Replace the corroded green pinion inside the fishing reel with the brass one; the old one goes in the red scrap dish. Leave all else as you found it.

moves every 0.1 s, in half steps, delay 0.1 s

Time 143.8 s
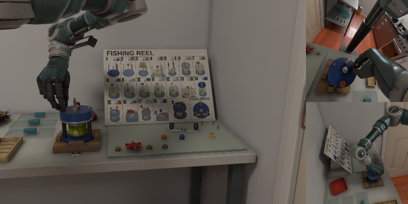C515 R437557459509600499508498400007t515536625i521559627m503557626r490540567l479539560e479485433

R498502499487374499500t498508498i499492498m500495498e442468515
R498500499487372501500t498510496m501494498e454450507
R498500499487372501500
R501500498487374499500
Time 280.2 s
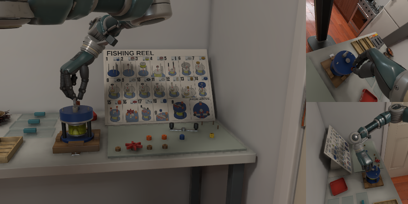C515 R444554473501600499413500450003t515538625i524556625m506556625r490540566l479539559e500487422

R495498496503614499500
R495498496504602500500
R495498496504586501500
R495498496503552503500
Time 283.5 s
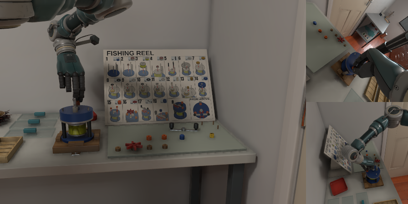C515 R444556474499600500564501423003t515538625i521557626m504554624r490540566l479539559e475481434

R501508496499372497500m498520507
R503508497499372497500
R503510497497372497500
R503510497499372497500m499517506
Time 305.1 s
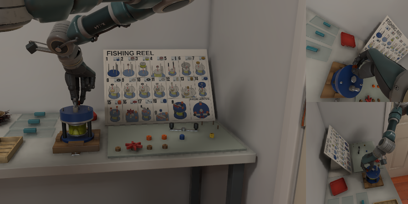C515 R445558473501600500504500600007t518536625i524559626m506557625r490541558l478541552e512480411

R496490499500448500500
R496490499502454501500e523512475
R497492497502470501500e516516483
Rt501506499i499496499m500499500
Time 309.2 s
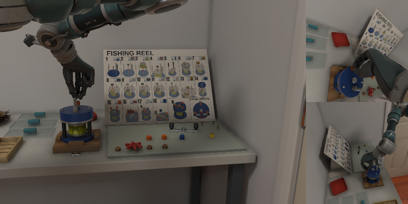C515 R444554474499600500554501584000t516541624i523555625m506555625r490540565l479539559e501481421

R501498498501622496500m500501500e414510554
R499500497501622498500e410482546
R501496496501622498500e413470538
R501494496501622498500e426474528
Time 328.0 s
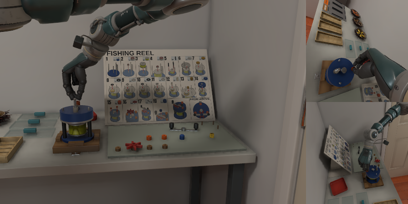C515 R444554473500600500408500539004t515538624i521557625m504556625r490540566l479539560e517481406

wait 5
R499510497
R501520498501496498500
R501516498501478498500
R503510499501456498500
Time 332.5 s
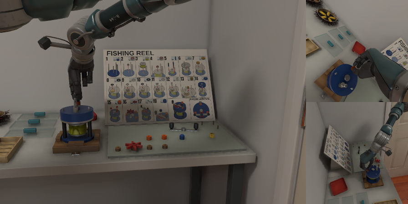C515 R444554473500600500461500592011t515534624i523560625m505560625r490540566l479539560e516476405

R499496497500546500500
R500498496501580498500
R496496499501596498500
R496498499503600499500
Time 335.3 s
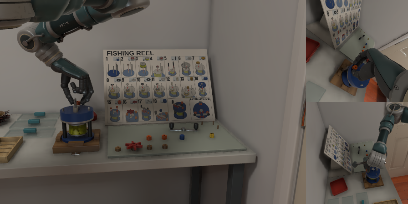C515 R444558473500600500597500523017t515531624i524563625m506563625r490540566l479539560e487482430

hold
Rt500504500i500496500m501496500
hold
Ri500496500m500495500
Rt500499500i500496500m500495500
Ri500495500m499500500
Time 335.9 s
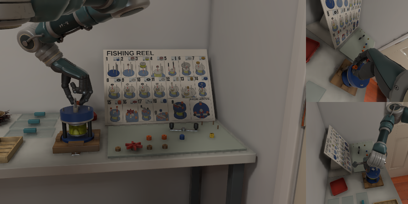C515 R444558473500600500597500523011t515534624i524559625m506559626r490540566l479539560e487482430

Rt500504499i499499499m500499499r500500499
Rt500508498i499498499m500497498r500500497l500500498
Rl501500497
Ri499497499r500500497
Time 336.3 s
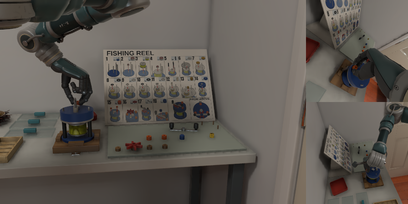C515 R444558473500600500597500523009t515535624i524558625m506559625r490540564l479539558e487482430

Ri499496498m500496498r500500497l501501497
Rr500500497
Rr500500497l500500498
Rr500500497l500500498
hold
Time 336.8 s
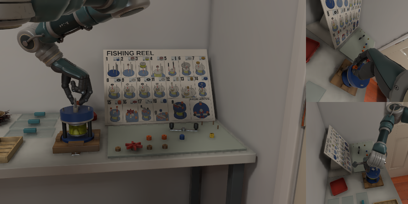C515 R444558473500600500597500523009t515534624i523558625m507558625r490540560l479540555e487482430

Rm499496499r500501498l500501498
hold
hold
R499498497500474500500t501507498i500497499r499501499l500501499e511490494
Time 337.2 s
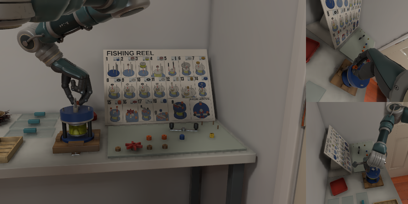C515 R444558473500600500597500523008t515535624i523558625m506558625r490541558l479541552e487482430

R499498497498446499500
R500498496498430499500
R499498497500430500500r500502499
R499498497500430500500t498507498
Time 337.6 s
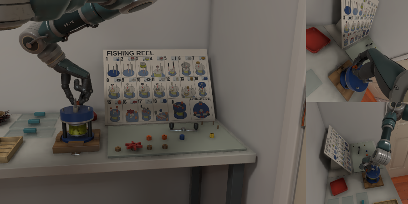C515 R444558473500600500579500561007t517535624i524558625m506556625r490542557l478542552e494479425

R499498497500432500500
R498498499500432500500i499496499
R498498499499430502500t495508498
R499496497499430502500t495509497i498494498e552494456
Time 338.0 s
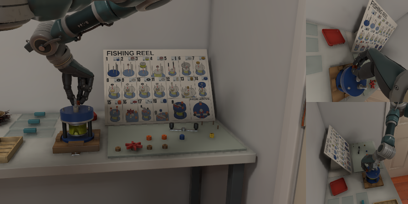C515 R444558473501600500542500591007t516535624i524559625m506555624r490543556l478542551e504479418

R499496497500434500500t498509497
R499498497502458501500t499509497l500500499
R499498497i499493498
R499498497500498500500t498507497i499494498
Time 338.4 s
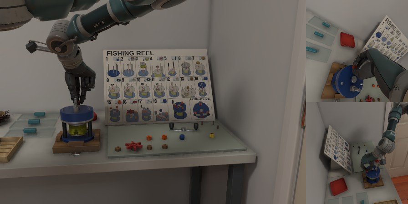C515 R444557473500600500512500599007t516536624i524559625m506555624r490543556l478542551e510478413

Rt498508497i499493498
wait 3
R496496499
hold
R496494499
R496492499
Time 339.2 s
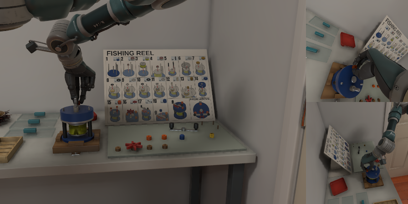C515 R444557473500600500512500599007t516536624i524559625m506555624r490543556l478542551e510478413

R496492499
R496492499
Rt499505499i499496499m500498499
R499498497t500505499
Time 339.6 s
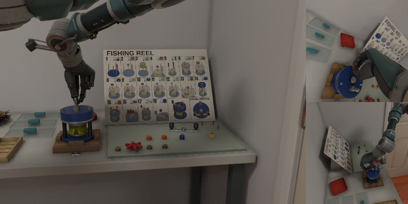C515 R444556474500600500512500599007t513536623i524558625m506557625r490543556l478542551e510477413

Rl500500501
Ri499497499
hold
hold
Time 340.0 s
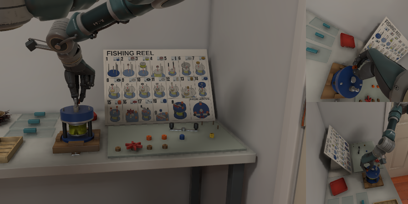C515 R444556474500600500512500599007t513535624i524558625m506557625r490543556l478542551e510477413

hold
R499486497t502505498m501498499l501500500
R501472496t502505499
R517458494500502500500t502504499r500499501
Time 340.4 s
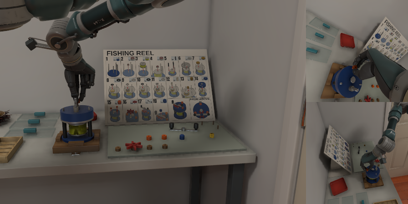C515 R444554473500600500512500599008t514535624i524558625m506557625r490543556l478542551e510477412

R541454490500506500500t501504499m500499500l501500501
R572466488500514500500
R592488485500520500500l500499501
R599512484500524500500r500500501
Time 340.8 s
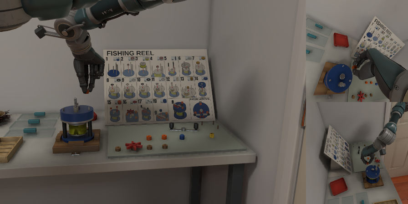C515 R457547472500600500520500598008t515535624i524558625m506557625r490542557l479541552e519477402

R595530482500526500500m500499499
R586550485500526500500
R579566486501526498500
R569578489501526498500
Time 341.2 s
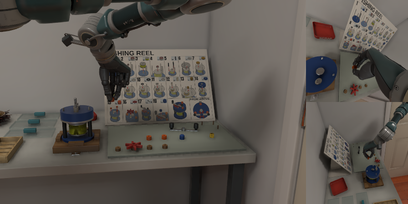C515 R476557469500600500538500593008t515535624i524558625m506557625r490542558l478541553e526483392

R560584490500526500500
R549590490500522500500
R538588492501516498500
R524574494501508498500
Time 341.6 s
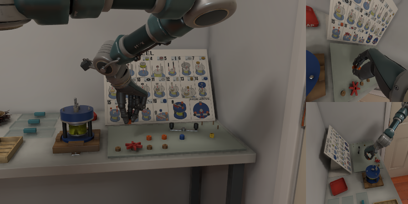C515 R487575467500600500552500586008t515535624i524558625m506557625r490542558l478541553e526488393

R510556496
R503538497e496520505
R499524497
R499512497
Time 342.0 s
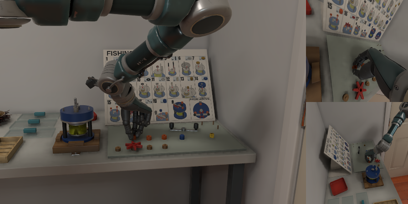C515 R489584467501600500553500585008t515535624i524558625m506557625r490542558l478541553e524491395

hold
hold
Rt502506499r500500499
Rt502507498m500498500l501501499
Rr500501498
Rl500501499
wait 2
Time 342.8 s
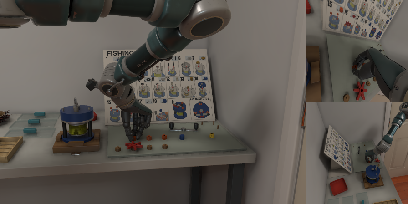C515 R489585467501600500553500585009t515534624i524559626m506557625r490543556l478542551e524492395

Rt501503499i500498499m500499499
Rt500501500i500500501m500499500
Rt500499500i500501500m500501500
Rt500499500i500502500m500502500
R497498497t500498500i500503499m500503500
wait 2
Rm500502500r500500503l501498503
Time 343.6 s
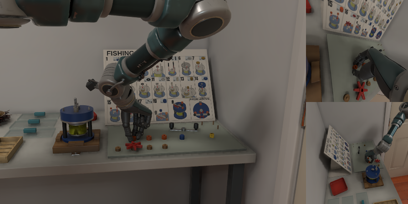C515 R489585467501600500553500585014t515532624i524562625m506560625r490543556l478542551e524492395

Rm500502500r500498506l500499503
Rr500499504l500499504
Rt500499500r500497504
Rr500498504
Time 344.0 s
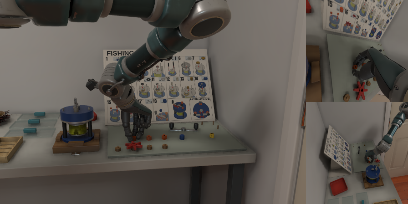C515 R489585467501600500552500585015t515532624i524562625m506562625r490541562l478540555e524492395

Rl500500502
hold
R498498499r500501501
Rl501499502
Rl501499502
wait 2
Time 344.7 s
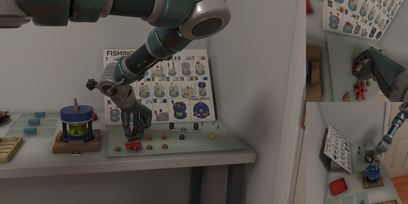C515 R489584467501600500553500585016t515531624i524562625m506562625r490540566l479539559e524492395

R496484499t500497500i500504500m500504500
R496470499
R493452497500502500500
R486438497500504500500
R474422496500506500500
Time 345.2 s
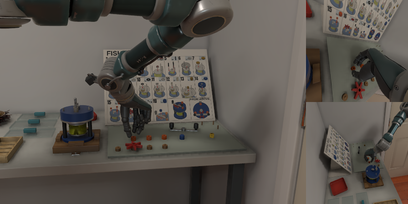C515 R488578467501600500553500585022t514528624i524566625m506566625r490541566l479539559e526490392

R461410495500508500500
R453404494500512500500
R448404494500514500500
R442410494500514500500e478468532
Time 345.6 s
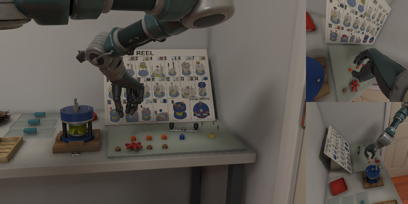C515 R480560466500600500559500581023t515528624i524566625m506566625r490541566l479539559e525486394

R434418493500514500500
R419432491501514498500
R409450491499514497500
R398472491498514499500
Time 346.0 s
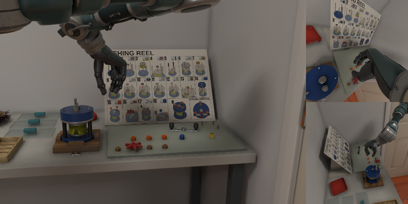C515 R466544465500600501567499575023t515528624i524566625m506566625r490541566l479539559e517479405

R399492489500512500500
R418518490500508500500
R445534493500506500500
R474528496
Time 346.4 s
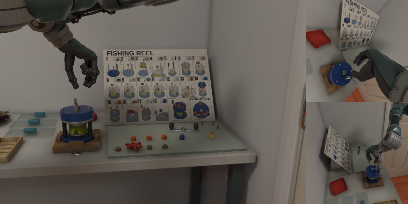C515 R448545464501600500572499569023t515528624i524566625m506566625r490541566l479539559e504478418

hold
hold
hold
hold
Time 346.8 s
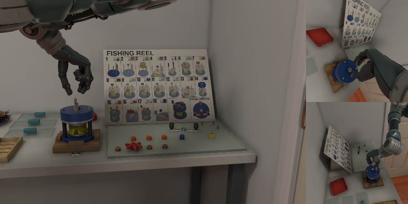C515 R446547464500600500573500569023t515528624i524566625m506566625r490541566l479539559e503479419

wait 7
R498500495
hold
hold
hold
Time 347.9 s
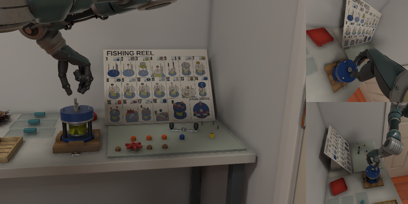C515 R446547464500600500573500569023t515528624i524566625m506566625r490541566l479539559e503479419

R499516497500498500500
R497534497500496500500
R497546497
R497546497
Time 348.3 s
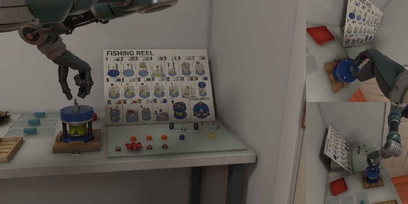C515 R446553464500600500571500570023t515528624i524566625m506566625r490541566l479539559e502482420

R499538497
R499524497
hold
R497502497
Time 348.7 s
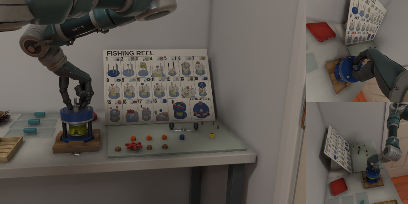C515 R446559464500600500571500570023t515528624i524566625m506566625r490541566l479539559e502484421

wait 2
Rt500505500i500496500m500496500
hold
Ri500496500m500496500
Rt500504500i500496500m500495500
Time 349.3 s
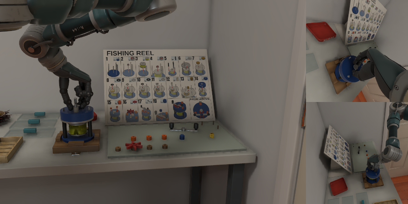C515 R446559463500600500571500570015t515532624i524563625m506563625r490541566l479539559e502484421

Rt500501500i500501500m500501500
Rt501506498i499498499m500498498
Rt502513496i499495498m500494497r500500497l500500498
Rt502517494i498491497m499491496
Rm499492497r500500497l501500497
Rr500500497
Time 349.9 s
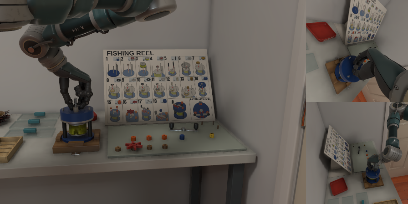C515 R446559463500600500571500570012t515535624i523562625m506561624r490540563l479539557e502484421

Rl501501498
Rr500500497l500500498
Rl500500498
Rr500500497l500500498
hold
Ri499491497r499501498l500501498
hold
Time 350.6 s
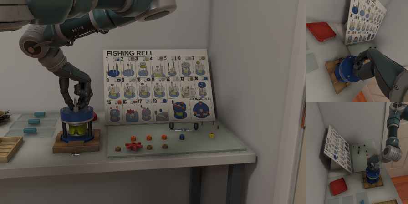C515 R446559463500600500571500570011t515535624i524562625m506561624r490541557l479540552e502484421

R499496497
R499488497t501515495r500501499l500501499e501486498
R498480499e503486497
R498476499e506488496
R499482497r500502499
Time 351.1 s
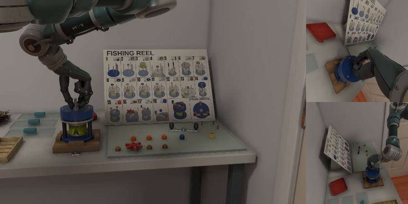C515 R446556464500600500571500570011t515535624i524562625m506560624r490542556l478541551e502482420

hold
hold
hold
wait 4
R497490497
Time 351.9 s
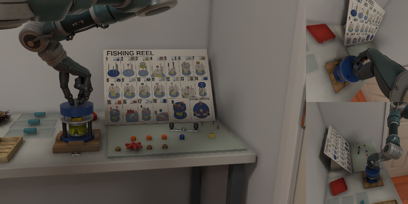C515 R446555464500600500571500570011t515535624i524562625m506560624r490543556l478542551e502482420

R497482497
R499476497
R499476497
R499468497
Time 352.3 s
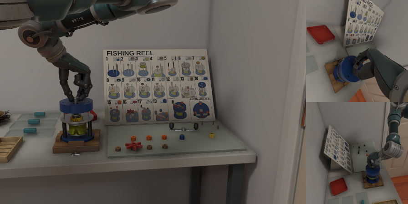C515 R446551463500600500571500570011t515535624i524562625m506560624r490543556l478542551e502480420

R497460497
R496448499t500515495
R502442501
R522442509
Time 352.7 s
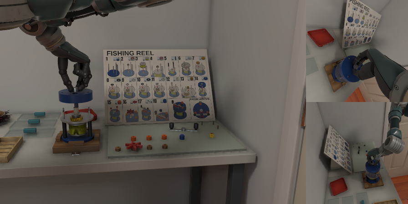C515 R446542464500600500571500570011t514535624i524561625m506560624r490543556l478542551e504477418

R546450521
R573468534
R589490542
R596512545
